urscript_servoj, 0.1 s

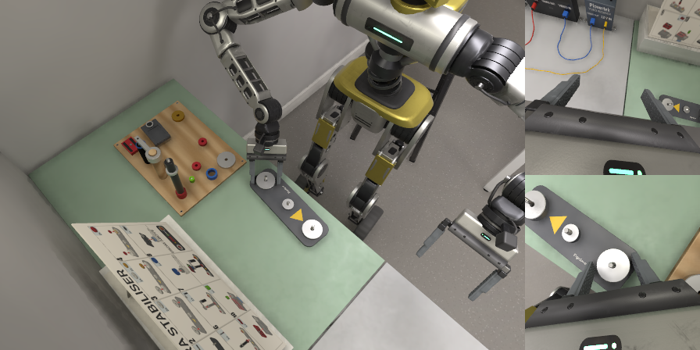R joints 55 48 -96 115 -150 48 48, 403 -108 17, 42 33 -85, 62 -79 0, 65. L joints -22 68 30 128 -119 66 21, 428 383 246, 69 -6 -72, -10 -99 -1, 110. Torso joints 471. Base. Camera 824 224 1004, -38 -31 -87, -64 77 1
servoj([0.9670, 0.8462, -1.6781, 2.0079, -2.6264, 0.8358, 0.8445]) # right
rq_move(103) # right
servoj([-0.3760, 1.1921, 0.5175, 2.2349, -2.0688, 1.1579, 0.3726]) # left
rq_move(0) # left
set_torso([0.471])
set_base([0.000, 0.000, 0.0000])

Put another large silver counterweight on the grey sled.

rq_move(92) # right
